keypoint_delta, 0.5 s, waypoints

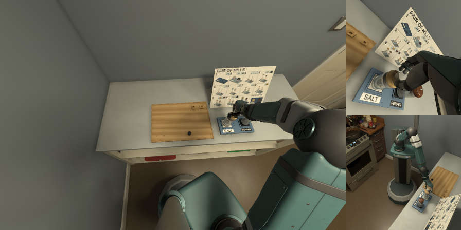R 386 701 389, 12 99 -2, 20 -1 98, 30, tips 15 24 125, 24 70 126, 6 69 125. Base. Head 62 62. Camera 885, 0 88 47, 100 0 0

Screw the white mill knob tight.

R455515482606471540562472530t500500500m500501500 B500500500
